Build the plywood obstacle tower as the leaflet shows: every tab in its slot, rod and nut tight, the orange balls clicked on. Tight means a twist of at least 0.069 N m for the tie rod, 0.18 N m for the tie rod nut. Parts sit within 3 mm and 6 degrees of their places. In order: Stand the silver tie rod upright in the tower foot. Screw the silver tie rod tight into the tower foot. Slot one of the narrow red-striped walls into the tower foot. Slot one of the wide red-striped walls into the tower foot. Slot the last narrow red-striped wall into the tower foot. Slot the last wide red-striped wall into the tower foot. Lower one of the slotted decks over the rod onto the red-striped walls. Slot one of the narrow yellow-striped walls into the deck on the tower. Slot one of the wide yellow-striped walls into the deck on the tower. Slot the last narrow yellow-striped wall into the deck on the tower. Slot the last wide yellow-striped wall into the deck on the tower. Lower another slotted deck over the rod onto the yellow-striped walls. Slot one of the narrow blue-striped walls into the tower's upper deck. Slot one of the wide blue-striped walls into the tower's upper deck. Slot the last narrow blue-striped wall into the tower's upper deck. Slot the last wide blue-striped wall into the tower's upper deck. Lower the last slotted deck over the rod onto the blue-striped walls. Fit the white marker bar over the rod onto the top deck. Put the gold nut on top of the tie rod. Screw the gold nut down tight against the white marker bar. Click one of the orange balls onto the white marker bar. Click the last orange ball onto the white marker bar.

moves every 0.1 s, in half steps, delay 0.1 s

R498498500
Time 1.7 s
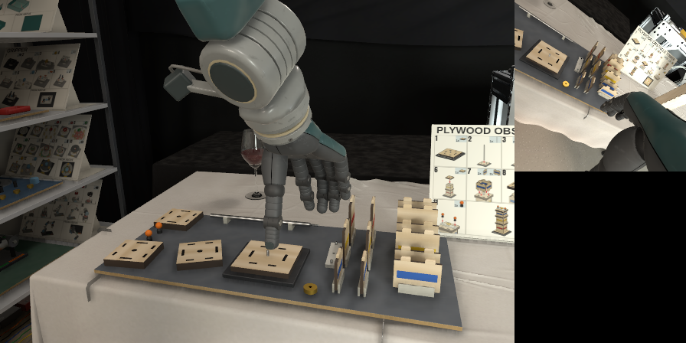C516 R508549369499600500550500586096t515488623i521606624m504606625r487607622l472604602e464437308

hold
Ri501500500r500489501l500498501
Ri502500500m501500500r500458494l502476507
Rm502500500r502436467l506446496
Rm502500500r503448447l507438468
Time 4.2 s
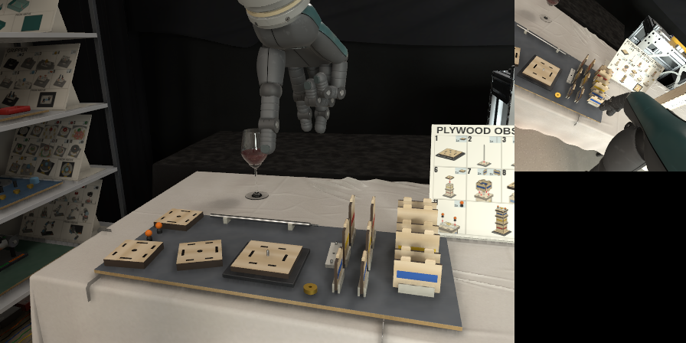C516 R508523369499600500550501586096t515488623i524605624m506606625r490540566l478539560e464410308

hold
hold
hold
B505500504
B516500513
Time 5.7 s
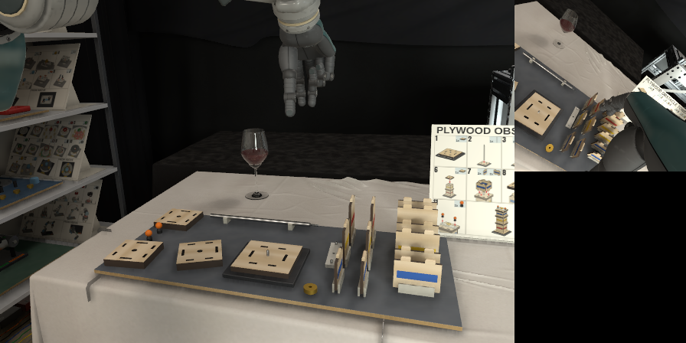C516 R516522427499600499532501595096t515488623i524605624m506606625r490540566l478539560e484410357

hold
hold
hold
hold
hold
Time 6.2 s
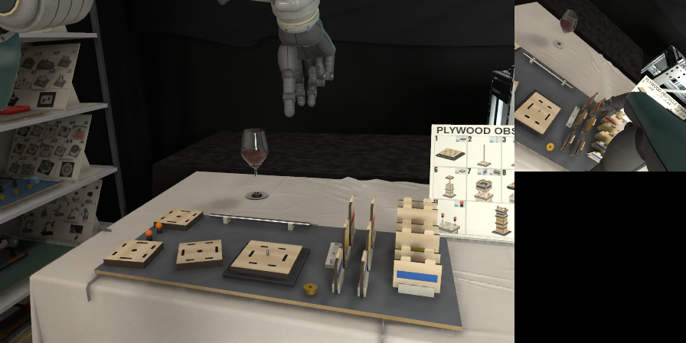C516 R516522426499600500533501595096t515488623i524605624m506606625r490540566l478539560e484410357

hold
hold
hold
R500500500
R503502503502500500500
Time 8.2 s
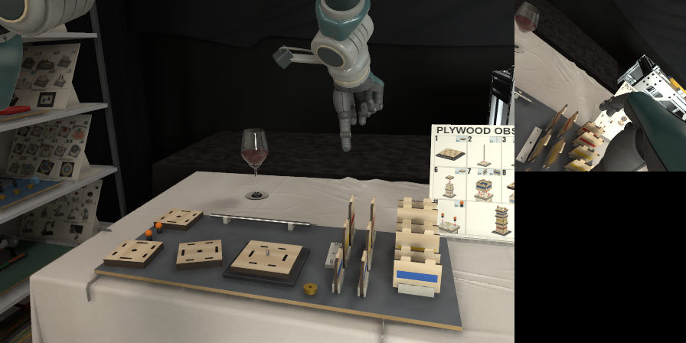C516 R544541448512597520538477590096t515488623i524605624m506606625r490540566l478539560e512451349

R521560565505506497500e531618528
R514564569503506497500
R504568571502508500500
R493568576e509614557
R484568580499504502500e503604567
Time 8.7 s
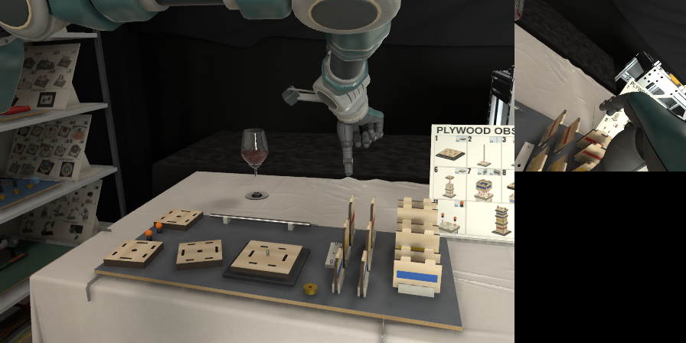C516 R548558466514597522544474586096t515488623i524605624m506606625r490540566l478539560e520481357

R473566585497504503500e495600573
R460566585495502503500
R450562584495500503500
R441558582495500503500
R433552582493498504500e468574582
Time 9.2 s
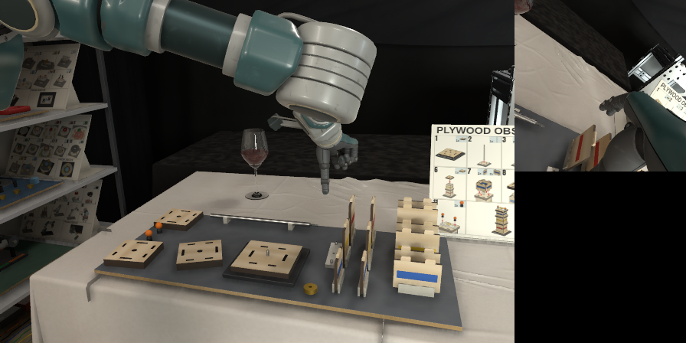C516 R539575488510598517546480587096t515488623i524605624m506606625r490540566l478539560e518507376

R427544581491496504500e462568583
R421540576491494506500e460558581
R420534570491494506500e459546578
R419528564491494504500e455538572
R420522560492494502500e456532568
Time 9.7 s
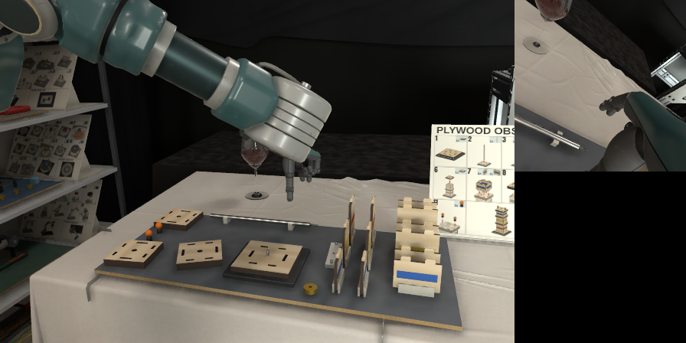C516 R520587508504599509543490590096t515488623i524605624m506606625r490540566l478539560e508523397

R422518553492492502500e457526562
R427514546493492504500e459520555
R433508538495492503500e464514548
R442506532494494501500e469510542
R451504526494494501500e471508536
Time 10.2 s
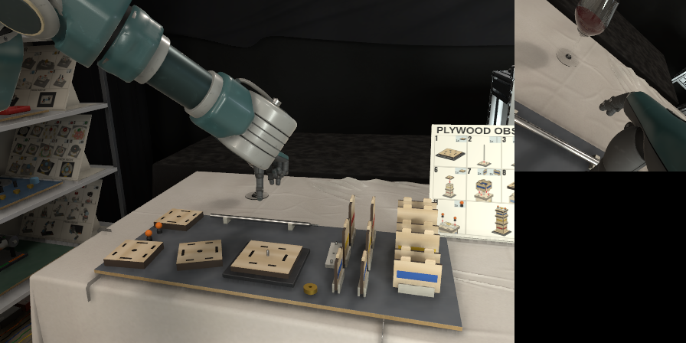C516 R501591521501600503536497593096t515488623i524605624m506606625r490540566l478539560e498529413

R461502519496496501500
R470498513498496500500
R483500506
hold
R496500499
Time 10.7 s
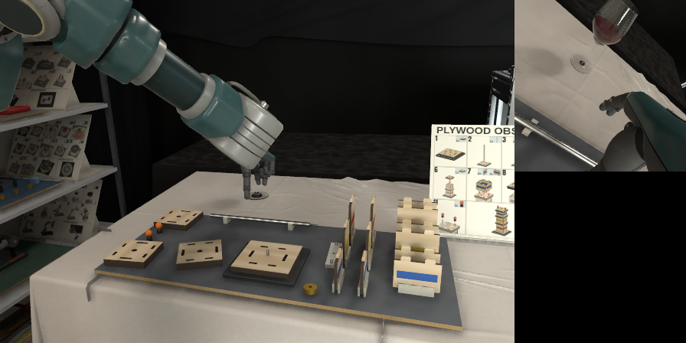C516 R494592525500600500534500594096t515488623i524605624m506606625r490540566l478539560e493531419

hold
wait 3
R497496497
hold
R497498497
hold
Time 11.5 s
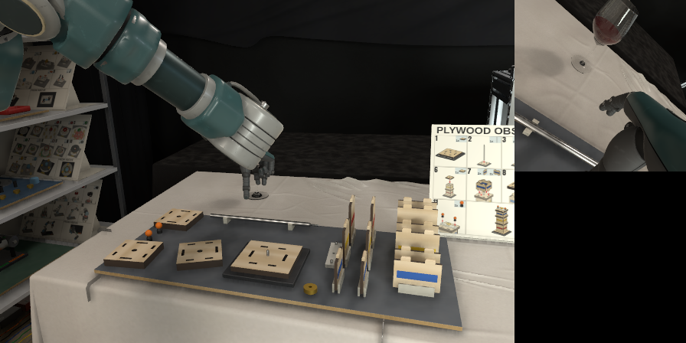C516 R493592524500600500534500594096t515488623i524605624m506606625r490540566l478539560e493531419

hold
hold
R500524498t500505501i500492501m500495500
R500552498t500510501i500486501m500489500
R499570496500500502500t500511501i500486501m500488500
R500562498t500513500i500489500m500488500
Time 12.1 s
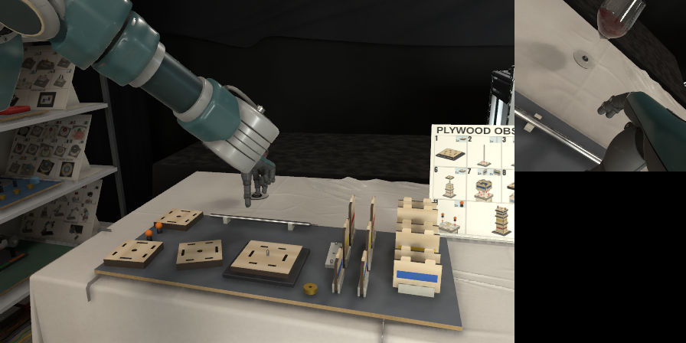C516 R494599524500600500534500594087t515495624i524594626m506599625r490540566l478539560e491532419

R500538498t500512500i500489500m500488500
R498512499t500513500i500489500m500488500
Rt500513500i500489500m500488500
Rt500512500i500488500m500488500
Rt500510500i500493500m500488500
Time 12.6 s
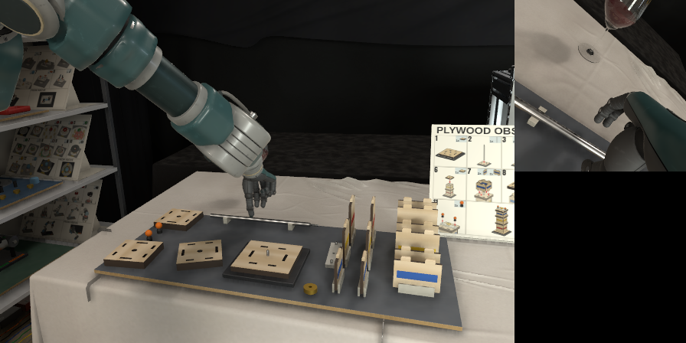C516 R494606524499600500534500594050t515514624i524578626m506580625r490540566l478539560e488534421

Rt500509500i500494500m500495500
Rt500502500i500497500m500495500
Rt500503500
Ri500497499m500497499
Rt501510498i500494498m500495498r500500497l501500498
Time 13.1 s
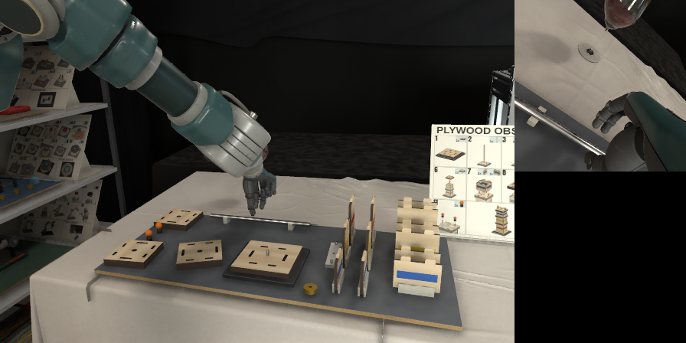C516 R494606524499600500534500594031t515523624i524569625m506570625r490540566l478539560e488534421

Rt500502500i500499500m500499500r500500499l501500500
Rt500499500i500502501
Rr500500501l500500501
R496504499
R496520499m500501500
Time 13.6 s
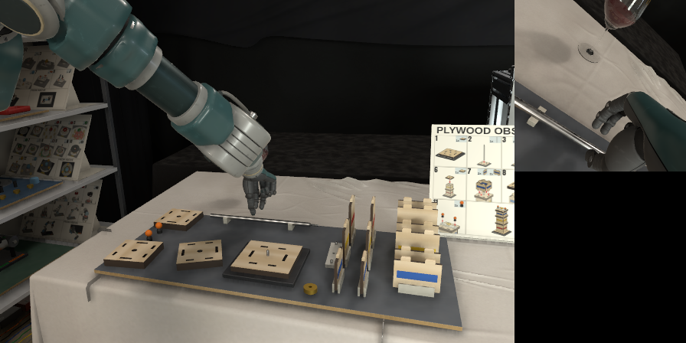C516 R494606524499600500534500594029t515524624i524569626m506569625r490540566l479539559e488534421

R493534497
R493538497
R496530499
R498516499
hold
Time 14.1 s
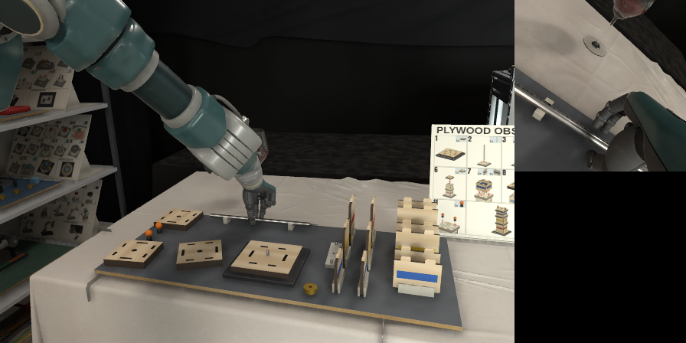C516 R493614524499600500533500594030t515524624i524569626m506569625r490540566l479539559e483536423

R500498498
hold
Rt501508500i498494500m498494500
Rt501513500i498493499m498492499
Rt501513500i499492499m498492499
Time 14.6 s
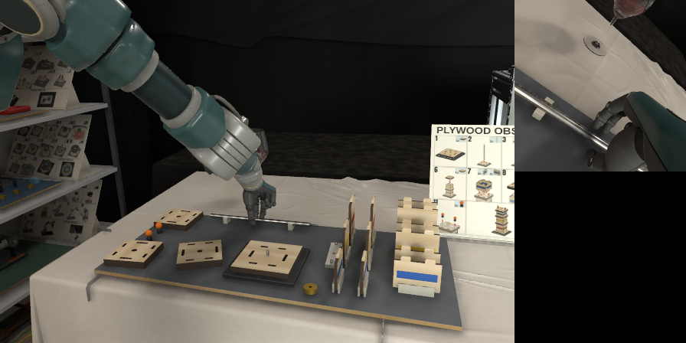C516 R493614524499600500534500594024t516528624i523566626m505567625r490540566l479539559e484536423

Rt501514498i499491498m500491497
Rt502516497i499492499m500491498
Rt502519495i499492498m500492497
Rt502521493i499491498m500491497
Rt501523492i499490497
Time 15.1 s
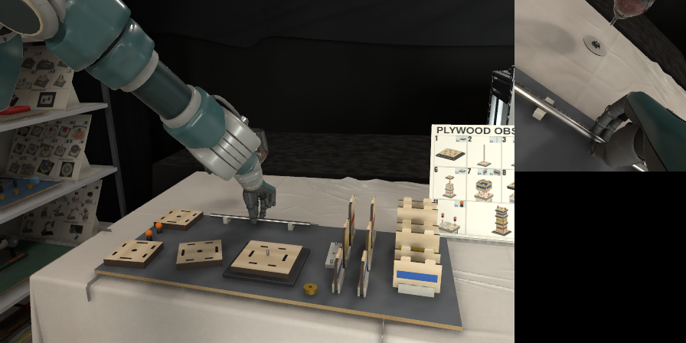C516 R493614524499600500533500594006t516537625i521559625m503559624r490540566l479539559e484536423

hold
Rt501524491
Rt500525490
Rt500527488
hold
R498496499
R500484500
R500468500
R498444500
R495428497499500496500
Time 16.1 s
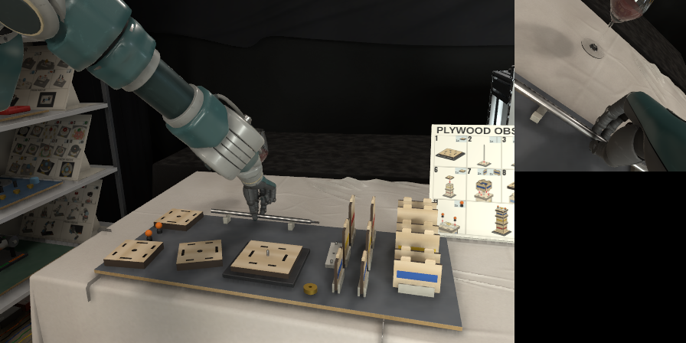C516 R493608524499600500534500594006t515539625i521560626m503560625r490540566l479539559e486535421

R495414497499496488500
R493410497501492479500e533476490
R492426494501488471500
R492446485500486467500
R494464473500486465500
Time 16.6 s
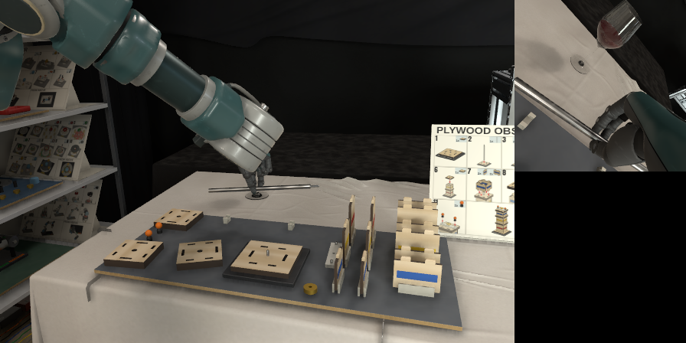C516 R493590523516599502527494596006t515539625i521560626m503560625r490540566l479539559e493531418

R495470462501486463500
R497480451501486463500
R498482449501486463500
R497486445501486463500
R497486445501486463500
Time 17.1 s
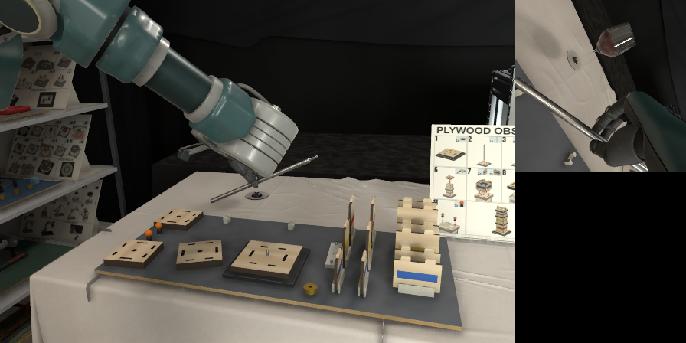C516 R494583513547588507512486598006t515539625i521560626m503560625r490540566l479539559e498531409

R497488445501486463500
R499486445501486463500
R499488445500486463500
R499488445500486463500e519488460
R501488444501486463500e520486462
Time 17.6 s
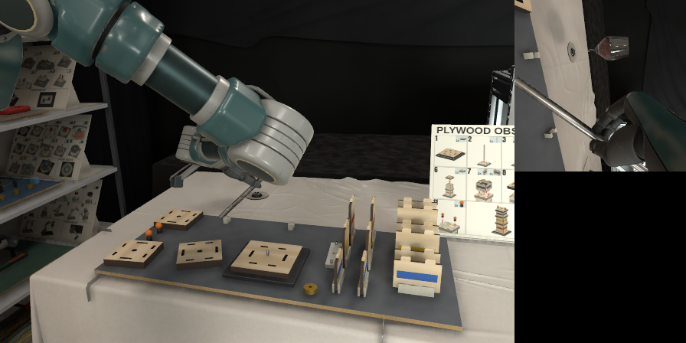C516 R496579497574566517492484598006t515540625i521561626m503560625r490540566l479539559e503530395

R501488444501486463500
R501490444501486463500
R501488444501486463500
R501488442501486463500
R501488444501486463500
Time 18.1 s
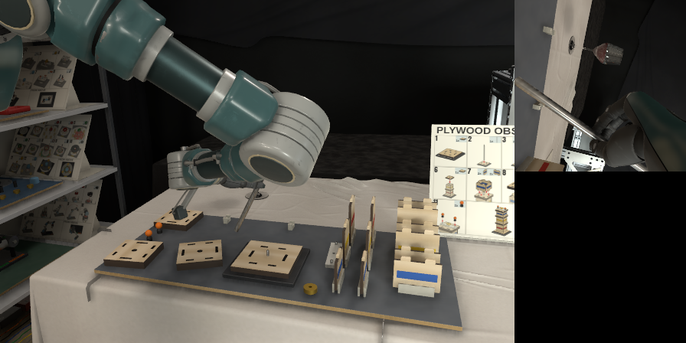C516 R497575485587541528476487596006t515540624i521561626m503560625r490540566l479539559e507528386

R503490444501486463500
R503490444501486463500
R505488443501486463500
R504492448502488465500
R503508460502490473500
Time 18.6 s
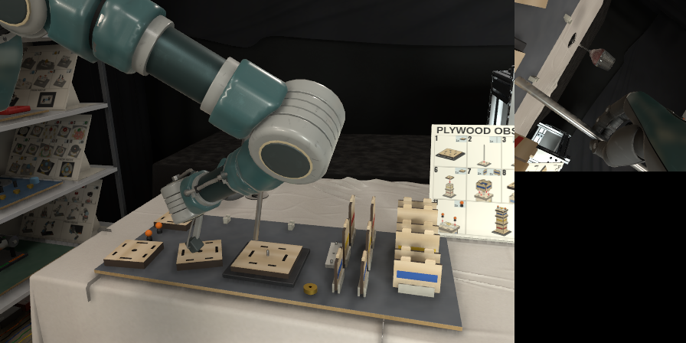C516 R499571471591510540460496592005t515540624i521561626m503561625r490540566l479539559e510523376

R501520477500494484500e499500496
R498518490
hold
R498500499
hold
R500498498
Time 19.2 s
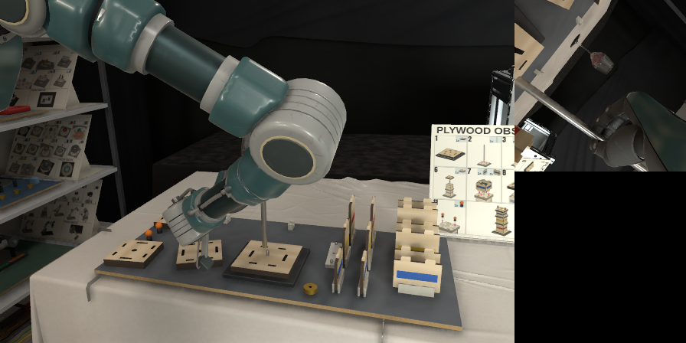C516 R499574467590501543457500590005t515540624i521561626m503561625r490540566l479539559e510523374

R501498496498500499500
R505498495495500497500
R503500495493500497500
R501502498
hold
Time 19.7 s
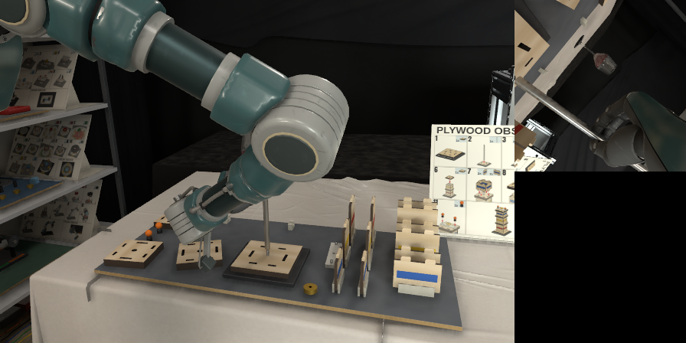C516 R500574466590502543457504590005t515540624i521561626m503561625r490540566l479539559e511521373

hold
hold
R498502499
R498504499
R498508499
R498508500
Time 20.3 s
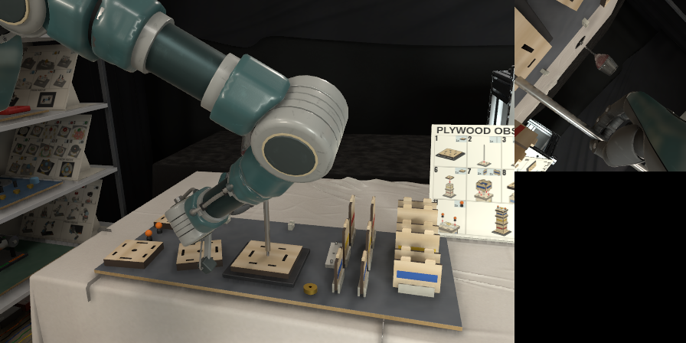C516 R500575466590502543457504590005t515540624i521561626m503561625r490540566l479539559e510522373

hold
hold
hold
R496504499
R498508499
R498508499
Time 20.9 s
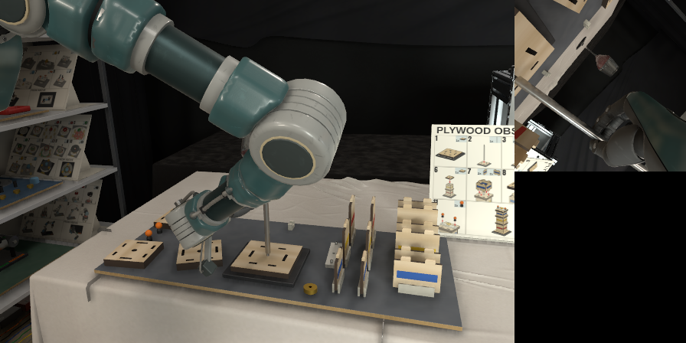C516 R500577466590502543457504590005t515540624i521561626m503561625r490540566l479539559e510523374

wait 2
Rt499503499i500494498m501495498
R498500499t501500500i500499500m500499500
Rt500499500i500501500m500501500
R493500496t500500499i500502500m499502500
R474498488t500499500i500503500m500503500
R456496480497498503500t500498500i499503500m500503500
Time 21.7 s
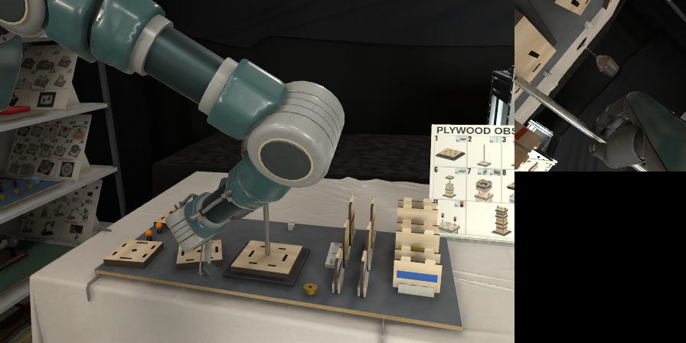C516 R500578466590502543457504590010t515538625i521563626m503562626r490540566l479539559e510523374

R459488483488494509500t500489500i500507500m501508500
R472482494477488518500t500487500i502507499m502508500
R484478504472484521500i503503499m503505500
R489478505471484523500m502500500
R491476504471484523500
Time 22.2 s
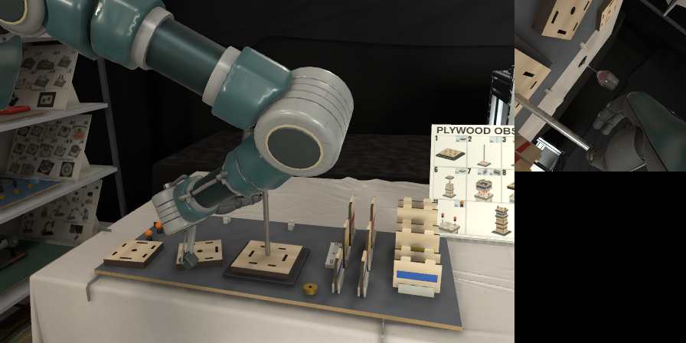C516 R492575464586517548449511586029t515526624i522570626m505571626r490540566l479539559e512518371

R489476507473484523500m501499500
R489478507473482523500
R491478506471482523500
R491478506471484523500
R491478506471484523500
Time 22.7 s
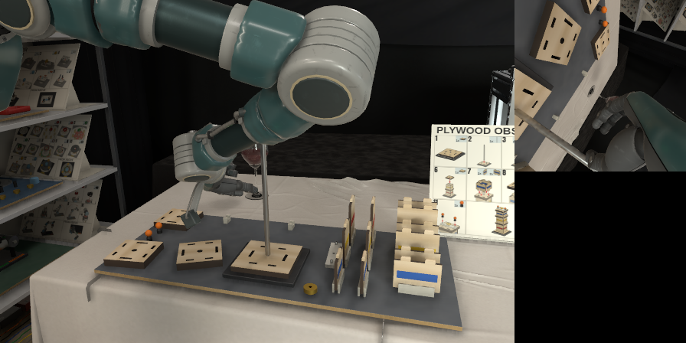C516 R489571466570550552432521571030t515524624i523569625m506570626r490540566l479539559e519500368

R491472504471484523500
R494464501471484523500
R498454499473486523500
R503444495476488520500
R504436493476488520500
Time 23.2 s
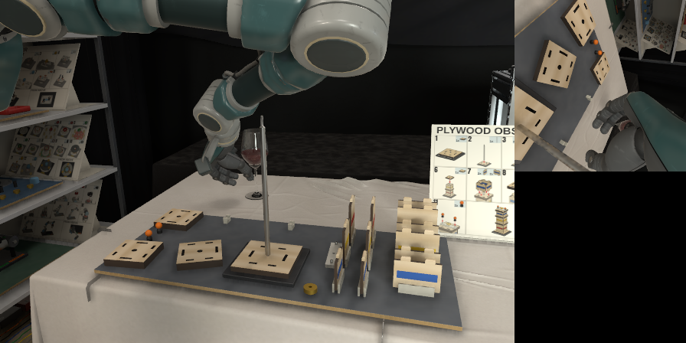C516 R488564466552572546420522556030t515524624i523569625m506570626r490540566l479539559e521491368

R504430491476488520500
R504426489474486521500
R505420488472484521500
R505414488471484523500
R508412490469484524500
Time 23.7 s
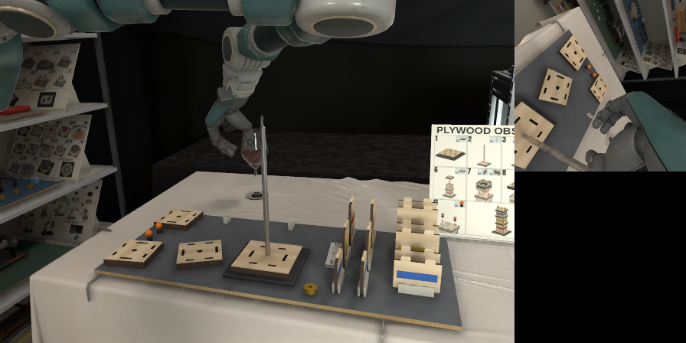C516 R489546464534588533411518541030t515524624i523569625m506570626r490540566l479539559e521483365

R511420493469484524500e507494537
R524444505469484524500
R539468518469484524500
R550490527469484524500
R550500529472484521500
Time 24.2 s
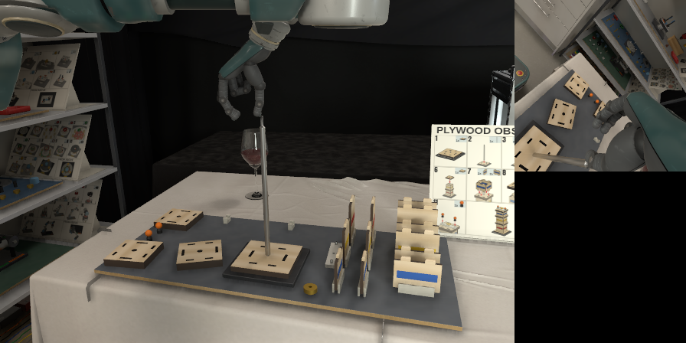C516 R494529464510599512403507524030t515524624i523569625m506570626r490540566l479539559e523483375

R529502518482490510500
hold
hold
R497500495
hold
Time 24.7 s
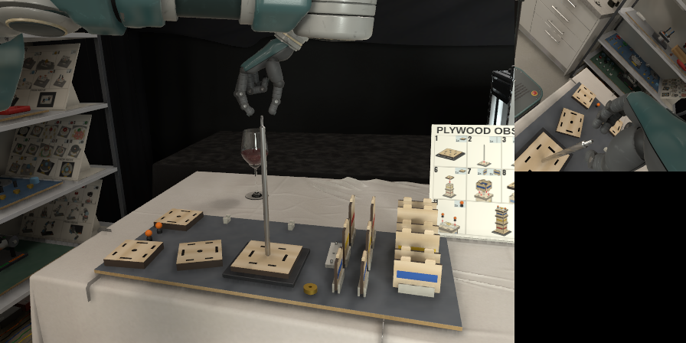C516 R501529467500600499401500516030t515524624i523569625m506570626r490540566l479539559e523485386

R498502500500500500500
R498502500
hold
hold
R496502499t500501500m500499500
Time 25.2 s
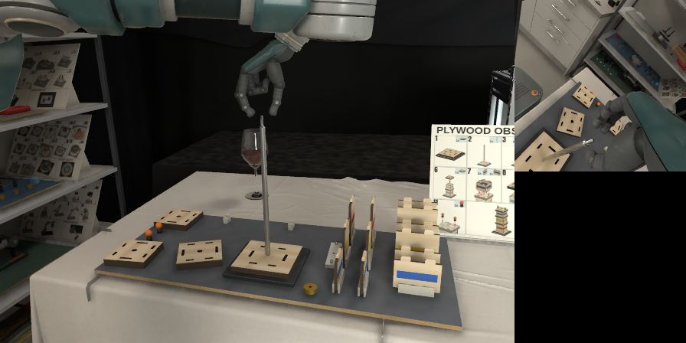C516 R501530467500600499401500516030t515524624i523569625m506570626r490540566l479539559e523485387

R496512501t500505500i500495500m500494500
R498522500
R498528499t500505500i500495500m500494500
R498530499t500501500i500499500m500499500
R498528499t501509498i500496499m500495498r500500499l500500499
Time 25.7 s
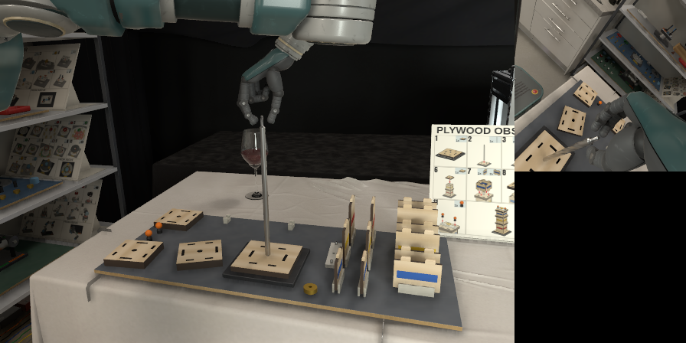C516 R501535468500600499401500516019t515530624i523564625m506563626r490540566l479539559e522486387

R498526499t500501500i500498500m500498500r500500501l501500500
R498518499t501505499i500497500m500496499r500501500
Rt501512496i499494498m499493497r500501498l500501498
Rt500501500i500499500m500499500r500500499l500500501
Rt499496501m500503501r500500501l500500501
